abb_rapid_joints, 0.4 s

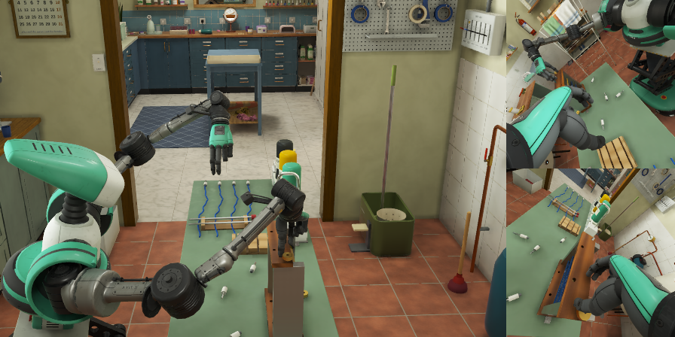R joints 111 36 -66 61 106 -90 -35, 611 -177 278, 0 0 -100, 40 92 0, 49, tips 24 12 125, 24 76 125, 6 76 125, -10 41 66, -22 39 60. L joints 133 47 -93 59 139 -111 -70, 503 273 343, 0 0 -100, 19 98 0, 70, tips 15 -4 125, 24 -89 125, 7 -89 125, -10 -40 66, -22 -39 60. Torso joints 189. Base. Camera 252 -1363 984, 21 91 -37, 97 -23 -1
T_ROB_R: MoveAbsJ [110.5,36.4,-66.0,61.5,106.1,-90.3,-35.4], vmax, fine, tool0;
T_ROB_R: g_MoveTo 49.0;
T_ROB_R: Set_thumb [23.8,11.8,124.9];
T_ROB_R: Set_index [23.5,75.6,125.0];
T_ROB_R: Set_middle [6.1,76.0,124.9];
T_ROB_R: Set_ring [-9.8,40.7,65.5];
T_ROB_R: Set_little [-21.6,39.3,59.7];
T_ROB_L: MoveAbsJ [133.3,46.8,-93.3,59.3,138.9,-110.6,-69.8], vmax, fine, tool0;
T_ROB_L: g_MoveTo 70.5;
T_ROB_L: Set_thumb [15.3,-3.8,124.6];
T_ROB_L: Set_index [24.2,-89.2,125.1];
T_ROB_L: Set_middle [6.9,-89.4,125.3];
T_ROB_L: Set_ring [-10.1,-39.9,65.7];
T_ROB_L: Set_little [-21.7,-39.2,59.6];
Set_torso [188.9];
Set_base [0.0,0.0,0.0];

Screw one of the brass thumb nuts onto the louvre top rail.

T_ROB_R: MoveAbsJ [112.4,28.7,-65.4,44.2,107.1,-97.4,-52.3], vmax, fine, tool0;
T_ROB_R: g_MoveTo 40.8;
T_ROB_R: Set_thumb [12.1,20.2,123.6];
T_ROB_R: Set_index [23.5,75.6,124.9];
T_ROB_R: Set_middle [6.0,76.0,124.9];
T_ROB_R: Set_ring [-9.8,40.6,65.2];
T_ROB_R: Set_little [-21.4,39.4,59.8];
T_ROB_L: MoveAbsJ [133.4,46.9,-93.3,59.5,138.9,-110.5,-69.6], vmax, fine, tool0;
T_ROB_L: g_MoveTo 70.6;
T_ROB_L: Set_thumb [15.4,-3.2,124.5];
T_ROB_L: Set_index [24.2,-89.3,125.1];
T_ROB_L: Set_middle [6.8,-90.0,125.3];
T_ROB_L: Set_ring [-10.1,-39.9,65.8];
T_ROB_L: Set_little [-21.4,-39.2,59.6];
Set_base [0.3,0.1,0.0];
